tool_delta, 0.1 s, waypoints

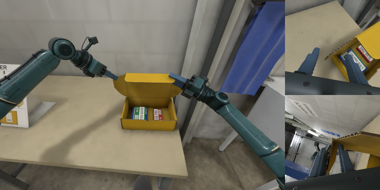R 127 243 450, -84 -25 48, 2 87 50, 24. L -144 244 478, 53 70 48, 67 0 -74, 55. Base. Head 0 37. Camera 468, 0 60 80, 100 0 0

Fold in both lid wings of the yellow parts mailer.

R498508499507500488497 L500500500499499500500 B500500500 E502500
